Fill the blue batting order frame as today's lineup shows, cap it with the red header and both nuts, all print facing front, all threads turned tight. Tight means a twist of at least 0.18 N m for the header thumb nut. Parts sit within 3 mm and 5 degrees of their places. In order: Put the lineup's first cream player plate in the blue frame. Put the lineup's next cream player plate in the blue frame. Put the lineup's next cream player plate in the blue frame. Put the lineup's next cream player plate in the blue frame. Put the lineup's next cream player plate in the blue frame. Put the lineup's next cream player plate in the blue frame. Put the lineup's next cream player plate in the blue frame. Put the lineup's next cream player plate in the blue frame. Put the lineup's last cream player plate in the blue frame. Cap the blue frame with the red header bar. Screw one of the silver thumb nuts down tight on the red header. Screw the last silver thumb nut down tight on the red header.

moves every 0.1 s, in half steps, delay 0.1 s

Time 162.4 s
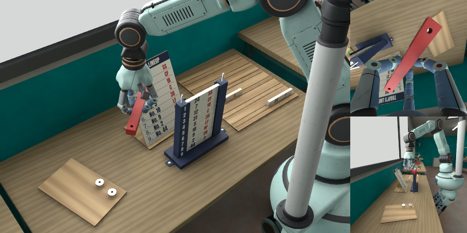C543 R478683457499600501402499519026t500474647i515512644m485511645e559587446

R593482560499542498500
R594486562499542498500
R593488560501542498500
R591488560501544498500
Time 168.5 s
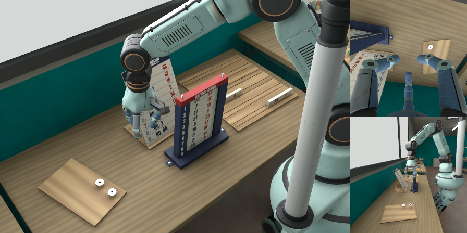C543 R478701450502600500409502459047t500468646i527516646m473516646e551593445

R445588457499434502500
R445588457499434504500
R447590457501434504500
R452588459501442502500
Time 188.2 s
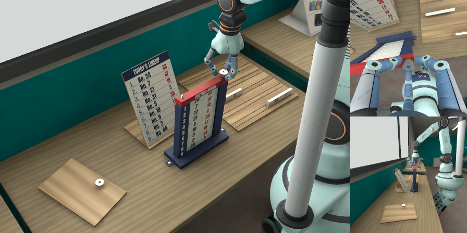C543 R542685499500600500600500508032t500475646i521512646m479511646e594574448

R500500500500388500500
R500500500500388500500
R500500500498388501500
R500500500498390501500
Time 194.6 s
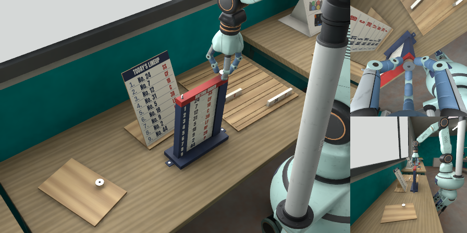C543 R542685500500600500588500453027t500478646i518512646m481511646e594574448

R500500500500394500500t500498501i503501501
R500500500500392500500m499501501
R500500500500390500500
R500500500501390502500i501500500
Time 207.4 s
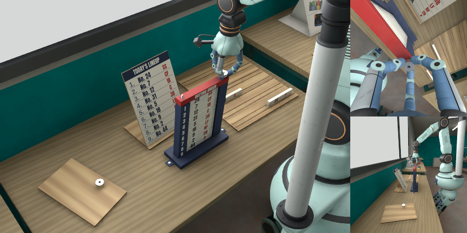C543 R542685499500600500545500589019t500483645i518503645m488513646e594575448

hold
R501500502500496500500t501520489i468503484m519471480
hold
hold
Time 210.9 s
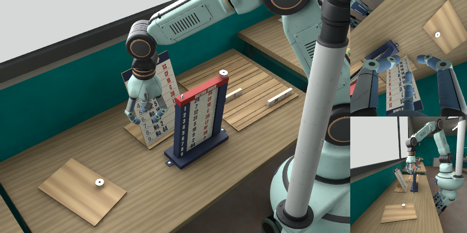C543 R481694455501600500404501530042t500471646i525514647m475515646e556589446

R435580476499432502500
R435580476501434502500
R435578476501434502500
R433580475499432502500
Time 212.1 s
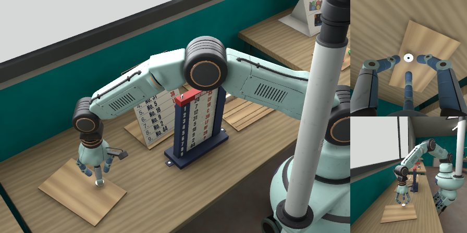C543 R446743441501600500431500427042t500471646i525514647m475515646e520635439

R501500502
hold
hold
R500508500
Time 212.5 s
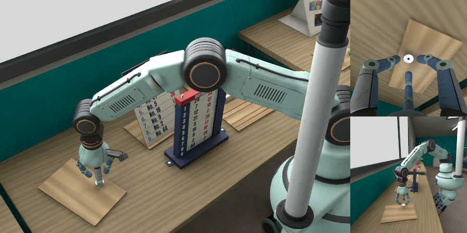C543 R446744441500600500431500428042t500471646i525514647m475515646e520636440

R500516500
R501528502
R501534502
R502530499
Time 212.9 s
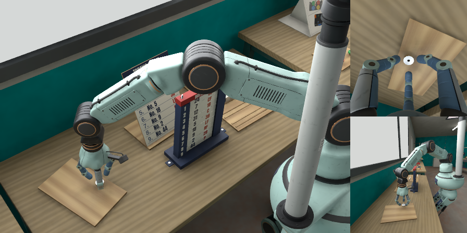C543 R446747441500600500431500428042t500471646i525514647m475515646e519638440

R500520500
R500508500
hold
hold
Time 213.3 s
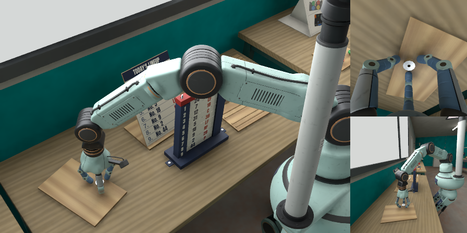C543 R446752441500600500431500428042t500471646i525514647m475515646e518641440

Rt500505500i496498500m505497500
Rt500510500m509495500
Ri496498500
Rt500504500i496497500m504498500
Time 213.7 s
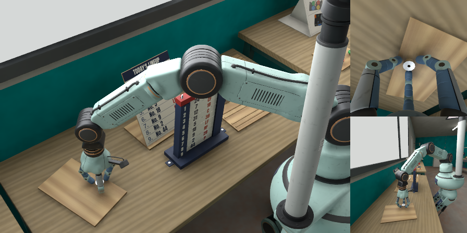C543 R446752441500600500431500428032t500477646i522513647m480512647e518641440

Rt500502500i496497500m502499500
Ri496497500
Rt500503499i497498498m504498498
Rt500499500i499500500m500499500
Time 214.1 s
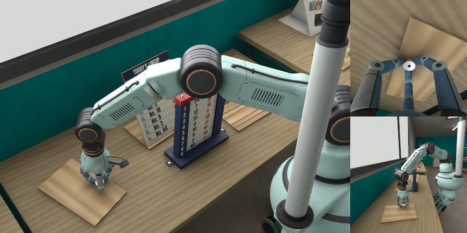C543 R446752441500600500431500428024t500480646i518510647m483510647e518641440

Rt500503499i495498498m504497498
Rt500506498i491495497m507496497
Ri492496497
Rt500505498
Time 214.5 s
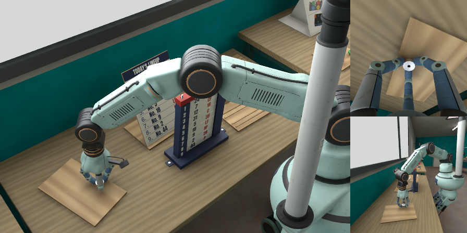C543 R446752441500600500431500428021t500482646i517510646m484509646e518641440

hold
Rt500504498i494496497
hold
Rt500503499m506497498
R500488500
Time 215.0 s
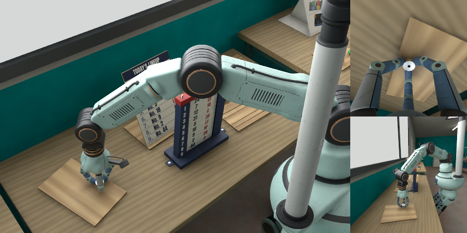C543 R446752441500600500431500428021t500482646i517510646m484509646e518641440

R502472501500496500500
R509446504500482500500
R519424509500464500500
R538418519500454500500i495498498m505498498
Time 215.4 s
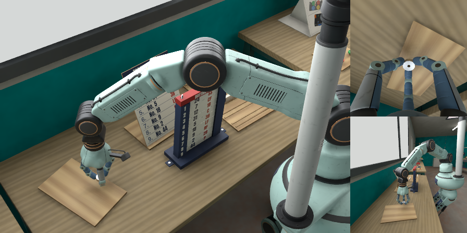C543 R447743442500600500438500421022t500481646i517509646m484508646e520636440

R557420528500448500500
R569422531500446500500t500504498
R571424532500448500500i494497497m506498497
R574422534499446498500
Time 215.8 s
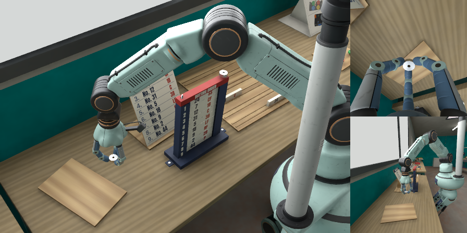C543 R460726447499600500472500404022t500481646i517510646m484509646e530616443

R574424534501446498500t500505498i493496497m507497497
R572424534501446498500t500506498i491495496m508496496
R571426532499446498500t500507497i490495495m510495495
R571426532499448498500
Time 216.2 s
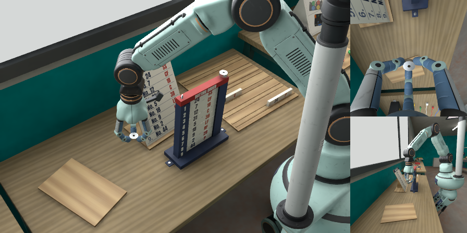C543 R475709455499600500513500401021t500482646i517509646m484509646e545599447

R571426532500448500500
R571424532500448500500
R572424534499446498500i490494495
R571426532501446498500
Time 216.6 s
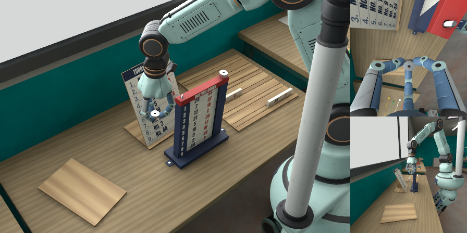C543 R491693462499600500550501414021t500482646i517510646m484509646e562586448

R569426533501448498500
R562436529499456498500
R552448525499464498500
R536472517500480500500
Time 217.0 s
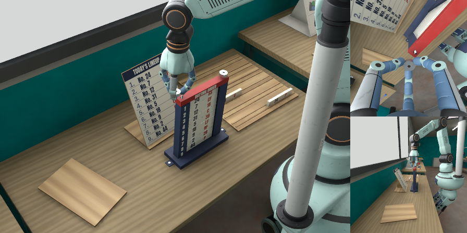C543 R505678469499600500577501437021t500482646i517509646m485509646e579578447

R519492509
R507502504
R501500502501500498500
hold
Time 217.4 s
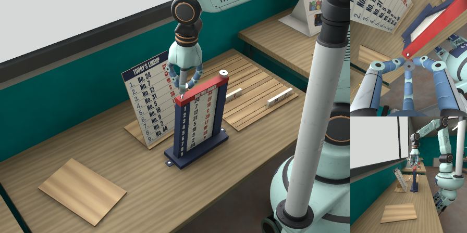C543 R509676471499600500581501441021t500482646i517509646m485509646e585576446

hold
hold
R500504500
R499508502
R499510504
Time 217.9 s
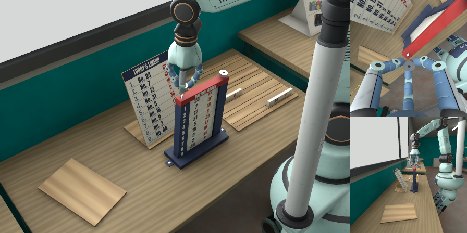C543 R509676471500600500581500442021t500482646i517509646m484509646e584576446

R497510505
R499510502
R499510502
R499512502
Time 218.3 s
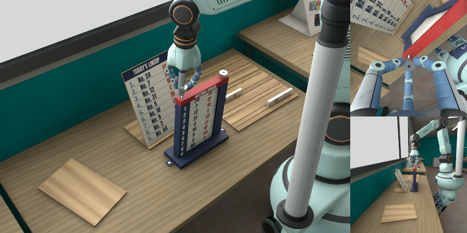C543 R509678471500600500581500441021t500482646i517509646m484509646e583577447

R499512502
R500512500
R500510500
R500510500
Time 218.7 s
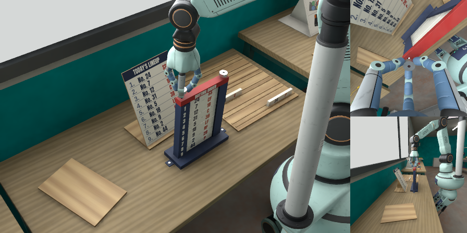C543 R509681472500600500581500441021t500482646i517509646m484509646e582577448

R500512500
R500512500
R500512500
R500510500
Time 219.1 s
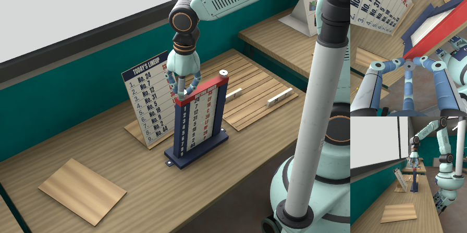C543 R509683472500600500581500441021t500482646i517509646m485509646e581578448

hold
R500500500
hold
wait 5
R501500502500508500500
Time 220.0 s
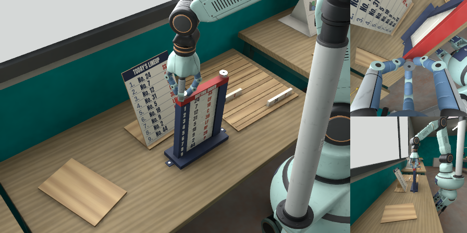C543 R509684472500600500581500441020t500482645i517510646m485509646e580578448

R501500502500544500500
R501502502500586500500
R501502502500604500500
R501500502500608500500
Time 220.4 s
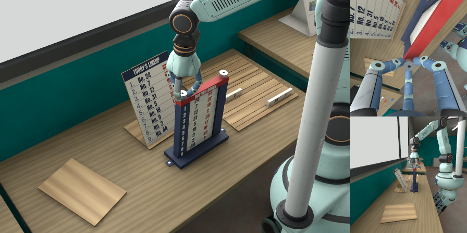C543 R509684472500600500558500418020t500482645i517509646m485509646e580578448

R500500500500610500500
R500500500500610500500
R500500500500608500500i489495495m510496495
R500500500499608498500
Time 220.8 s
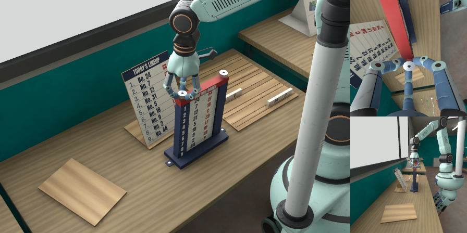C543 R509684472500600501479500402021t500482646i517509646m485509645e580578448

R500500500499610498500
R500500500500608500500
R499500498500610500500
R499500498500608500500
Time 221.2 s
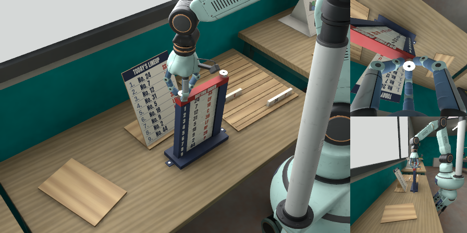C543 R509684472500600500415500448021t500482646i517509646m485509645e580578448

R498500499500610500500
R498500499500610500500
R498500499500610500500
R498500499500608500500
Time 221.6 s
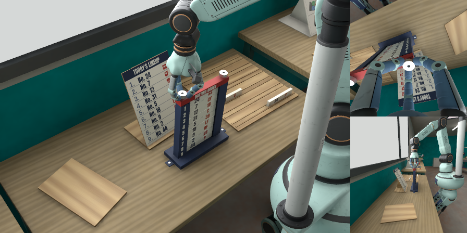C543 R509684472500600500404500527021t500481646i517509646m485508645e580578448

R498500499500608500500i489497495m509497496
R498500501500610500500
R496500501500610500500
R496500501500608500500
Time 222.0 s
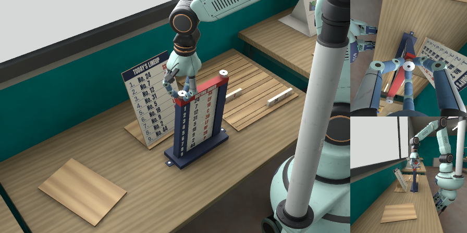C543 R509684472500600500454501589021t500481646i516509646m484508645e580578448

R496500501500608500500
R498500501500610500500i491495496m511497496
R499500502502610499500
R499500502502612499500
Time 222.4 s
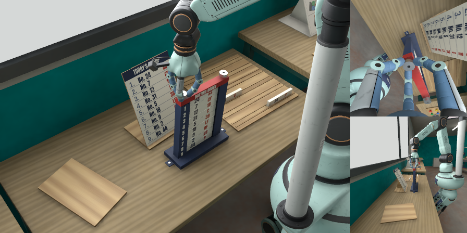C543 R509684472500600499532501595021t500482646i516510645m484509646e580578448

R497500503500610500500
R499500502500610500500t500505498i493496497m508497497
R499500502500610500500t500502499i497499499m503499499
R499500502500600500500t500499500i501500500m499500500
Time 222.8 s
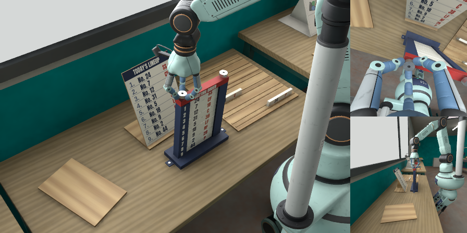C543 R509684472500600499592501540021t500482646i516510646m484509646e580578448

R499500502500564500500t500496500i503502500m497501500
R499500502500524500500m497501500
hold
hold
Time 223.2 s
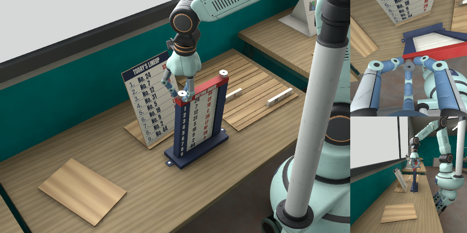C543 R509684472499600499600501492027t500479646i519511646m481510646e580578448

R500502500500454500500m499501500
R502502499500408500500t500499500i501500500
R500502500500390500500t500498500m499501500
R500500500500388500500m499501500
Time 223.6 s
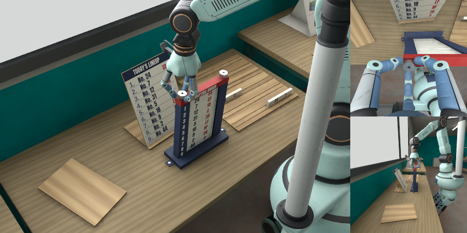C543 R509685472500600499597501525029t500478646i520512646m480511646e580578448

R500500500500392500500t500499501i501501501
R500500500501390502500t500499501
R500500500501390502500
R500500500500390500500
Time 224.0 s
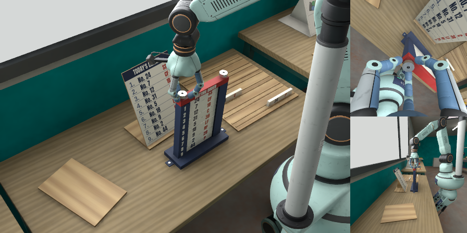C543 R509685472500600500546500589032t500476646i521512647m479512646e580578448

R500500500500390500500
R500500500500390500500
R500500500500390500500
R500500500498390501500
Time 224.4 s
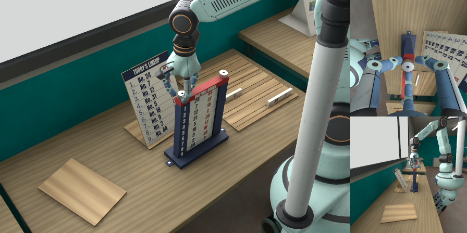C543 R509685472500600500465500594033t500476647i521512647m479512646e580578448

R500500500498390501500
R500500500500390500500
R500500500500392500500
R500500500500392500500
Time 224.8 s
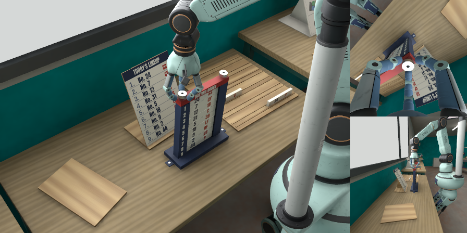C543 R509685472500600500407500538033t500476647i521512647m479512646e580578448

R500500500500390500500
R500500500500390500500
R500500500500390500500
R500500500500388500500
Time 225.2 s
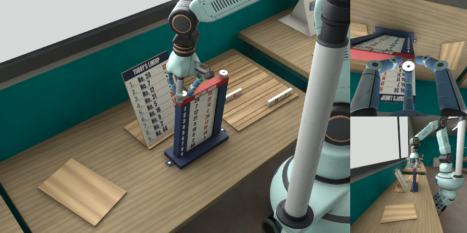C543 R509685472500600500409501458033t500476647i521512647m479512646e580578448

R500500500501390502500
R500500500501390502500
R500500500500392500500
R500500500500390500500
